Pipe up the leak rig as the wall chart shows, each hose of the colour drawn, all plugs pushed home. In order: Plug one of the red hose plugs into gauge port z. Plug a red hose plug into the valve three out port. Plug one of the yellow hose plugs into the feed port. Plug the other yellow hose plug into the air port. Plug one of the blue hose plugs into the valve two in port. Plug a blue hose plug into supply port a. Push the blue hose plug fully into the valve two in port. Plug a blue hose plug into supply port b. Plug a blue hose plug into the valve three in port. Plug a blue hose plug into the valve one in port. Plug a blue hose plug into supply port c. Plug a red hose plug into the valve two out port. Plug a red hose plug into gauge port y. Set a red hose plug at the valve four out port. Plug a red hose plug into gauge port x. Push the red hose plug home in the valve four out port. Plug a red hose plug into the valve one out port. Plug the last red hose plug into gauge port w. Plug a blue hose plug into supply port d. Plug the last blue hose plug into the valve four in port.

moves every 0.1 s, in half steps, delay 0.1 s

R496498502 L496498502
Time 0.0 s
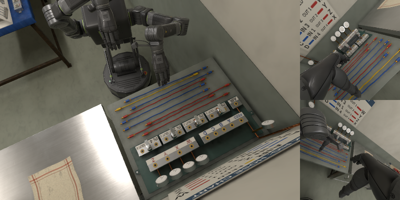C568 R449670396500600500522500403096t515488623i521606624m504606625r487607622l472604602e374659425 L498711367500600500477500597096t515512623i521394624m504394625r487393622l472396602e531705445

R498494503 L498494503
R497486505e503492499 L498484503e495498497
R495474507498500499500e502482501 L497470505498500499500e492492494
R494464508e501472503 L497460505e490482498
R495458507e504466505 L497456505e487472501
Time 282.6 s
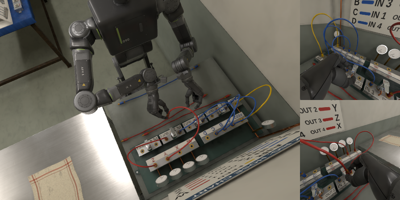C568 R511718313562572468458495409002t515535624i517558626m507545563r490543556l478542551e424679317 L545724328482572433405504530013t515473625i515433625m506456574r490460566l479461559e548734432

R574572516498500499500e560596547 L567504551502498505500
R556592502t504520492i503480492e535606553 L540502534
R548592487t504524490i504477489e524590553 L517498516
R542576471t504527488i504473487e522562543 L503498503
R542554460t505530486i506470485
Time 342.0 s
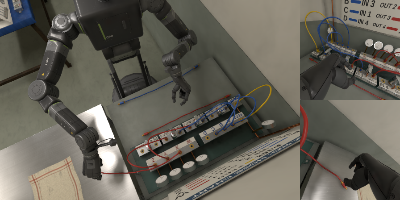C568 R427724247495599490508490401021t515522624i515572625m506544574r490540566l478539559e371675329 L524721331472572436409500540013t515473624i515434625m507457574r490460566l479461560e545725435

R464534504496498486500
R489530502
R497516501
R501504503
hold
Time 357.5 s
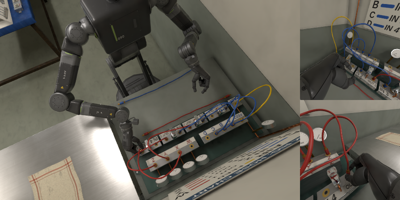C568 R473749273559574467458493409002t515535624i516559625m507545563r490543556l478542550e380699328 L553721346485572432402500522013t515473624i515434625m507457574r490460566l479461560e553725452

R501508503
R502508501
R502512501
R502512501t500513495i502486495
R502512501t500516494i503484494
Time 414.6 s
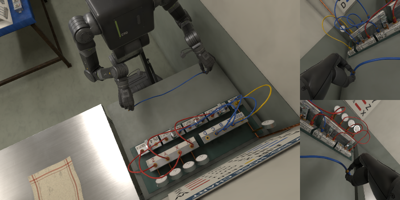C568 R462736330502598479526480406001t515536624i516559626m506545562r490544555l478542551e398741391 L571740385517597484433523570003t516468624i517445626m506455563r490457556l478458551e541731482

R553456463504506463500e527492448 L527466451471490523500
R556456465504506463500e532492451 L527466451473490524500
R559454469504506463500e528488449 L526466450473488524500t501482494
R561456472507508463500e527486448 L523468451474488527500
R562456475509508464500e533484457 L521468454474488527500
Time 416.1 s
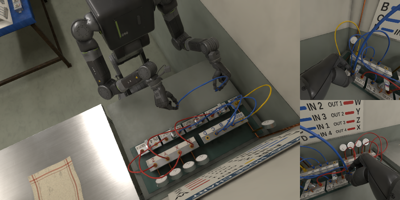C568 R523708322569571487487496401001t515536624i516558626m506545562r490544555l478542551e429725355 L577719348479571433405501530003t517468624i516445626m506455563r490457556l478458551e536736443

R589506463t505532485i506468483e565458486 L471494482502496501500t501481493i504521491e509494491
R578516438t505535482i507465480e552466493 L484496491t500483494i503519492
R567520418500500500500e543464489 L490496497
R558522413e538460485
R553526413t505534482e532446472
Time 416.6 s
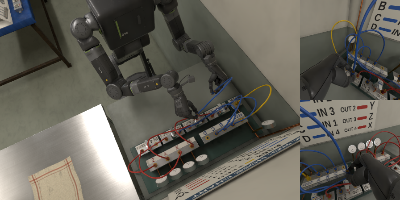C568 R546712308568572487484497401000t515537624i516558626m506545562r490544555l478542551e444713349 L572718344481572433404500528003t516468624i516445626m506455563r490457556l478458551e536735440

R550532418e528432463 L497498501
R541538431e527436469
R532546447e526450482
R523550463e525464496
R516544472e524474502
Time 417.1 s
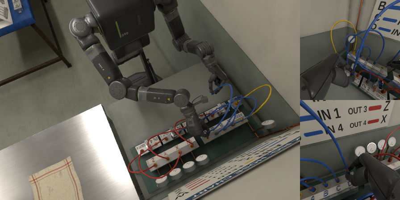C568 R558723290568572486484496401000t516537624i516559626m506545562r490544555l478542551e452698343 L572719344481572433404500528003t516468624i516445626m506455563r490457556l478458551e536736440

R507530483e517482503
R501514494e509490500
R498502499t504531485i506467483
Rt503524490i505474488
Rt502516494i503482493m500501499l500501499
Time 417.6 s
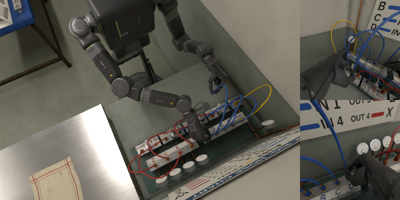C568 R560728287568572487484496401000t515537624i516559626m506545562r490544555l478542551e456694343 L572718344481572433404500528003t515468624i516445626m506455563r490457556l478458551e536735440

Rt502515494
Ri503483493m500500501
Rm500499501l500499500
R495496502 L496496503
R493494505 L494496503
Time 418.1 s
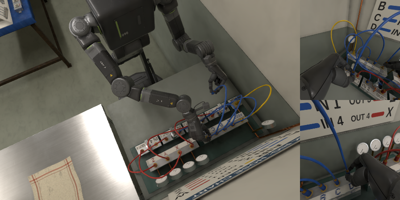C568 R560728287568572487484496401001t515536623i516559626m506545562r490544555l478542550e456694343 L572718344481572433404500528003t515468624i516445626m506455563r490457556l478458551e536735440

hold
hold
R497498501
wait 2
R499504502497500501500
R499510502e504496500
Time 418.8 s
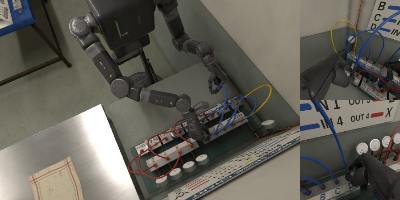C568 R560728287568572487484496401001t515536623i516559626m506545562r490544555l477542550e455695343 L572718344481572433404500528003t515468624i516445626m506455563r490457556l478458551e536736440

R498510503497500501500e502492497
R497504501e499492497
R497504501e501494498 L497496501
R497506501e500494500
R497508501e503492499
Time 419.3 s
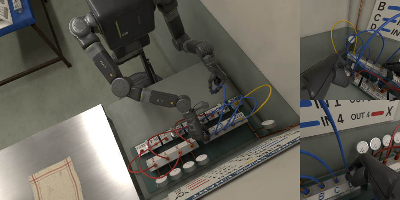C568 R560731287568572485484494401001t515536623i516559626m506545562r490544555l478542550e455693342 L572718344481572433404500528003t515468624i516445626m506455563r490457556l478458551e536736440

R497508501e500492500
R495510502e501496498
R495512502t502520493i504479492l501500501e500498500
Rt502523491i504476490
Rt502526489i504472487
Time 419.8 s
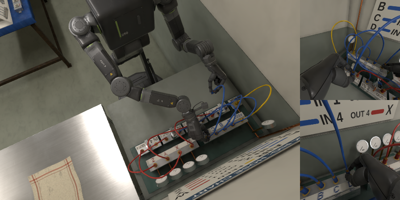C568 R560732287568572485484494401001t517536623i517559626m506545562r490544555l478542550e455692341 L572718344481572433404500528003t515468624i516445626m506455563r490457556l478458551e536735440

Rt502529486i503468483
Rt503532484i504465481
R497504501t504534483i507464480
hold
R496504503
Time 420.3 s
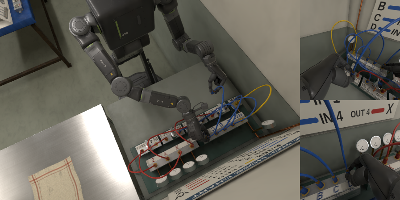C568 R560733287568572485484494401000t516537623i516559626m506545562r490544556l478542551e456692342 L572718344481572433404500528003t515468624i516445626m506455563r490457556l478458551e536735440

hold
R496508503500500500500t504536480i508462477
R496516507496500500500e501504503
R495524509i508461477e501504503
R494530506499500502500e504504505
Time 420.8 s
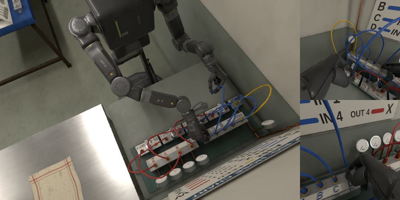C568 R560733288568571484484493401000t517538623i516559626m506545562r490544556l478542551e456692342 L572718344481572433404500528003t515468624i516445626m506455563r490457556l478458551e536735440

R494534506e507506504
R496536507
R496530507
R496530507 Lt500482494i503517493
R495522504
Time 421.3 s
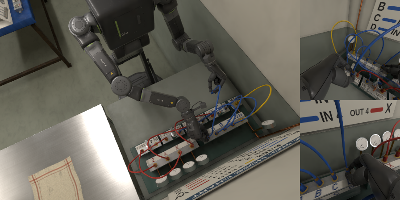C568 R560736288569570483485491402000t519540622i516561626m506545562r490544556l478542551e455692341 L572718345481572433404500528003t515468624i516445626m506455563r490457556l478458551e536735440

R498508499
R499504497t501532482i508457475
hold
Lt504482494i503518493
hold
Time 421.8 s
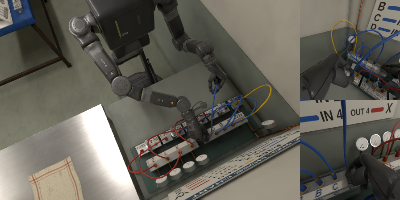C568 R560735288568571483485492402000t519540622i516562626m506545562r490544556l478542551e456691341 L572718345481572433404500528003t513468624i516445626m506455563r490457556l478458551e536736440

Rt502531483i508460478
R498504499t500516493i503479492
R498500499t500499500i500500501
R496498500i500501500e500492496
Rt500499500i500502500
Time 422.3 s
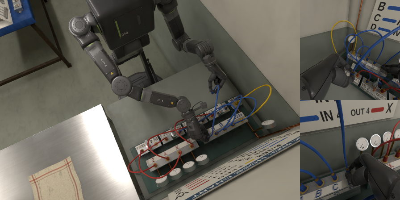C568 R560735288568571483485492402000t519539622i515562626m506545562r490544556l478542551e456691341 L572718344481572433404500528003t513468624i516445626m506455563r490457556l478458551e536735440

R490492501t500499500i500502499
R481482505t500498499i500503499
R466464508t498492500i500504499m500500502r500499502l500499501
R452448512t497491502i499502500m500499507r500497504l501498505
R449446526t497493502m500499506r500497507l500499504
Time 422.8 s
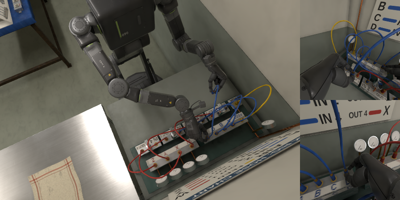C568 R556732289568572484484492402006t518535622i515566626m506545563r490543556l478541551e451690337 L572718344481572433404500528003t513468624i516445626m506455563r490457556l478458551e536735440

R458450546i500499500r500499503l500499503e452488471 Lt505482494
R466454566m500500502r500500502l501498503e462488479
R462448580m500500502r500500502e465486480
R452446586m500500502l501499502 L483496493e506496497
R445448582m500500502r500500502l500500501 L455496482502498501500e508496493
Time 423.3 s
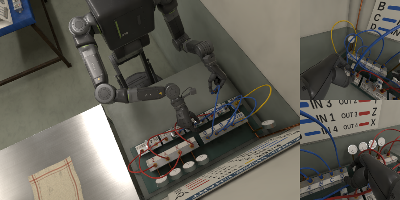C568 R545719301568571483484492402013t516528624i515567626m506543569r490541562l479538557e438687330 L572718344481572433404500528003t515468624i516445626m506455563r490457556l478458551e536735440

R429456573m500500502r500500502l500501501 L428496469e508492486
R414468560502502501500m500500502r500500502 L411496459e502492476
R400482543503502499500m500500502r500500502l500501501 L405496453499498502500e502490467
R393494527503502499500m500500502l500500501 L402496454501498503500e505486459
R389502518503502499500m500500502 L405494456t502480493i503519492e514478455
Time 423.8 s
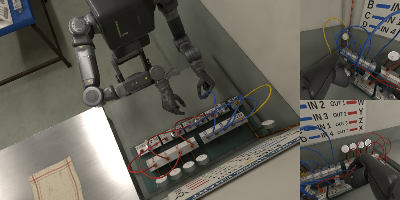C568 R526710318568572483483493402013t516528624i515567626m507543572r490541565l479539559e424686325 L554718336481572433404499526003t516468624i516445626m506455563r490457556l478458551e537734436

R388504515503504499500 L405494456501500503500t503476491i504523490e521470450
R388506511504504500500 L405496456t503473489i505526487e522466444
R391508506 L407498457501498503500t504470487i506530485e515462437
R392510497502502501500 L409496458t505467485i507533482e491468435
R390514487503502499500 L405494456501498503500t505464482i507535479e461478435
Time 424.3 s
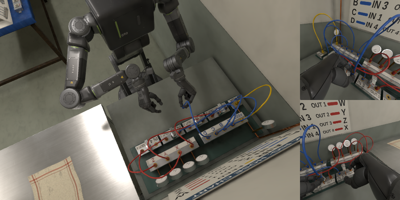C568 R497711321568572483481495402013t516528624i515567626m507543574r490541566l479539559e398686325 L530718323481572433403497525002t515467624i516445626m506455563r490457556l478458551e541726422

R394518477503502499500 L404496458t505467484i507532482e442486440
R398520470503502499500 L406498459501500503500t504475490i505525488m500500499r500499499e440484443
R400520465502502501500 L410508456t502483494i503517493e460472445
R404520462502502501500 L418522454i503518493e479458443
R402522461503504499500 L436542455499498502500t503481494i504520492e493454450
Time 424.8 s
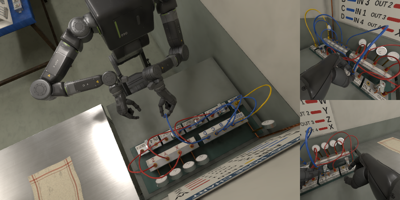C568 R470716314568572483479498402013t516528624i515567626m507543574r490541566l479539559e365679336 L505718311481572434403495523002t516467624i516444626m506455562r490457555l478458551e530721406

R402522461 L452560459t503478491i505524489r500500501e499458461
R408518464502502501500 L469572462t503474489i505527487m500500501e502462467
R419516468502502501500 L481578464t504470487i506530484e500464470
R441512478 L491574463t504467485i507533482e496464470
R467506489 L496562459t505464482i508536479e488462468
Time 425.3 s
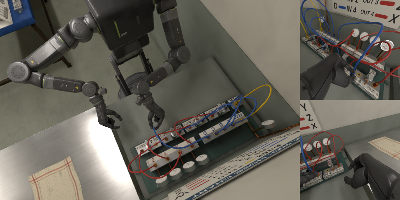C568 R445722303567572483476500403013t516528624i515567626m507543574r490541566l479539559e345668352 L493734299481572433403495522002t516467624i516445626m506455563r490457556l478458551e529710396

R490502497 L502542455i507536479e481464469
L509524452e475462470
L509512455e471468474
L509506459e466478479
L507502472
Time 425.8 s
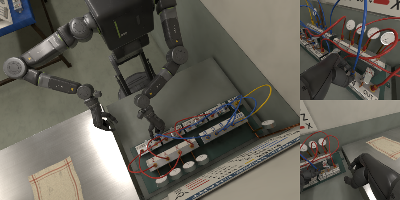C568 R441723301567572483476500403013t516528624i515567626m507543574r490541566l479539559e343665355 L494745286481572433403495522002t515467624i516445626m506455563r490457556l478458551e522700387

R501496503 L503500486
L502498497t504468485i506533482
Lt503476490i505526488m500500499r499500499
Lt502483495i503518493
hold
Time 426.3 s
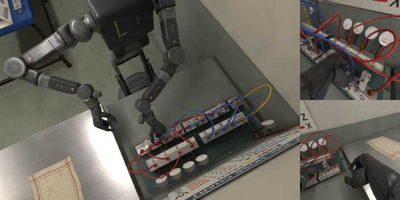C568 R441723301567572483476500403013t516528624i515567626m507543574r490541566l479539559e343666355 L494746282481572433403495523002t515467624i516445626m506455563r490457556l478458551e520699386

Lt502483494
Li501519492
hold
R504498505 L504498505
hold
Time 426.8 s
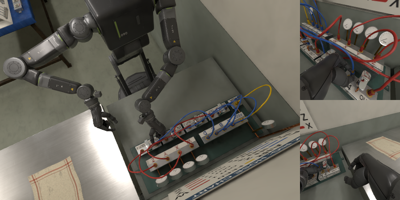C568 R441723301567572483476500403013t516528624i515567626m507543574r490541566l479539559e343665355 L494746282481572433403495523003t516467624i516444626m506455562r489457555l478458551e520699386

hold
L501496503
hold
hold
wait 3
L501500503498500495500
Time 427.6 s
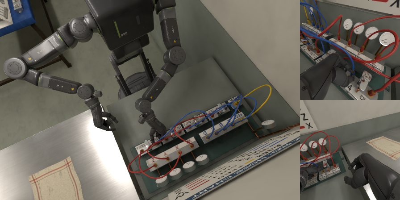C568 R441723302567572483476500403013t516528624i515567626m507543574r490541566l479539559e343666354 L495746283481572433403495523003t516467624i516444626m506455562r489457555l478458551e521699386

L500500504499500490500
L499502506498500487500
L500502504496500486500
L500502504496500486500
L500502504497500489500
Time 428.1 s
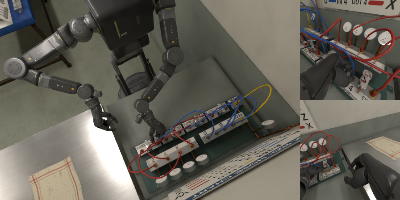C568 R441723302567572483476500403013t516528624i515567626m507543574r490541566l479539559e343666354 L495746283488572432403505523003t516467624i516444626m506455562r489457555l478458551e519700386

hold
L502500505499500497500
hold
hold
hold
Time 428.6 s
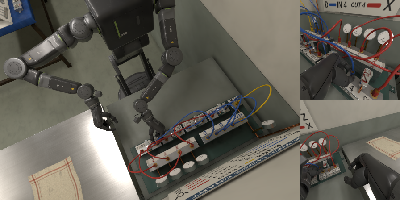C568 R441723302567572483476500403013t516528624i515567626m507543574r490541566l479539559e343666354 L495747283491572431403509522003t516467624i516444626m506455562r489457555l478458551e518700386

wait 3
L501498503499500497500
L501500503
L499506502
L501510503t500483494m500500501
L501512503
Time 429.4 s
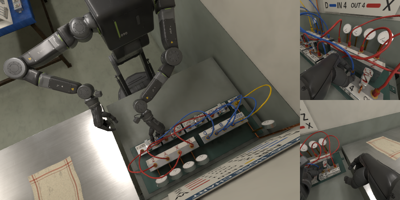C568 R441723302567572483476500403013t516528624i515567626m507543574r490541566l479539559e343666354 L495748283492572431403510522003t516467624i516444626m506455562r489457555l478458551e517700386

L502510501
L502510501t501481493i504520492
R502498501 L502512501t501477491i504524489
Lt501474489i505527487
Lt501471487i506531484
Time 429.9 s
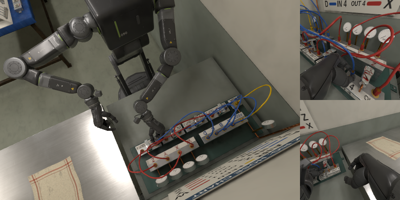C568 R441723302567572483476500403013t516528624i515567626m507543574r490541566l479539559e343666354 L495750283492572431403510522002t516467624i516444626m507455563r489457555l478458551e516701387

Lt502468485i506534481
Lt503465483i507537478
L501506503t503464481i508539476
L499512502501500498500t503462480i508540475
L498518503499500497500
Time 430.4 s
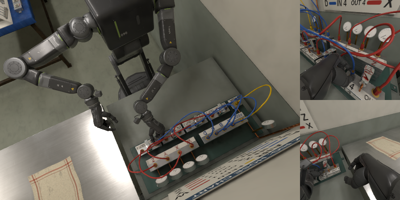C568 R441723302567572483476500403013t516528624i515567626m507543574r490541566l479539559e343666354 L495751283492572431403510522002t516466623i516444626m507455563r489457555l478458551e515701387

L498526503
L498532503
L497536505t504464481i509542473
L498532503
L498530503
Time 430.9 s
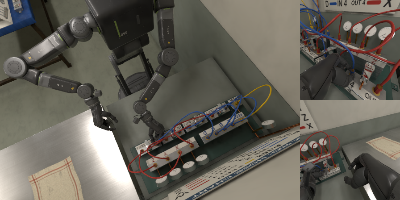C568 R441723302568572483476500403013t516528624i515567626m507543574r490541566l479539559e343666354 L494753283493570429403513522000t518463623i516442627m507455563r489457555l478458551e513702387

hold
L504514500
L508504498
L508502498
hold
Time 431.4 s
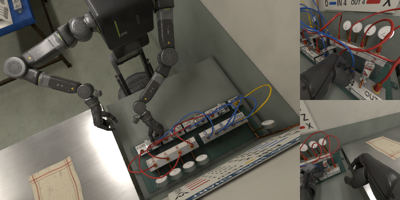C568 R441723302567572483476500403013t516528624i515567626m507543574r490541566l479539559e343666354 L494753283493571430403512523000t519461622i516440627m507455563r489457555l478458551e513703387

hold
L507502499t501476488i507536482
L507498499t500491497i502513496
Lt500501500i500499500
L505496503i500498500e503492495
L506488510t500500499i500498500
